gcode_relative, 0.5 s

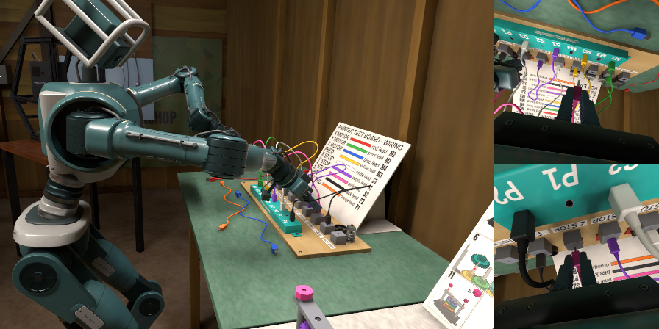R 647 -140 68, 71 0 -70, 0 100 0, 13. L 493 61 167, 78 -1 -63, 1 100 0, 13. Base. Camera 169 -1109 467, 25 93 -25, 97 -25 3

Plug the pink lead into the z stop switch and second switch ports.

T1 G91 G1 X2.5 Y0.9 Z-12.8 A-0.1 B1.4 C-0.1 S0.0
T2 G91 G1 X0.0 Y0.0 Z0.0 A0.0 B0.0 C0.0 S0.1
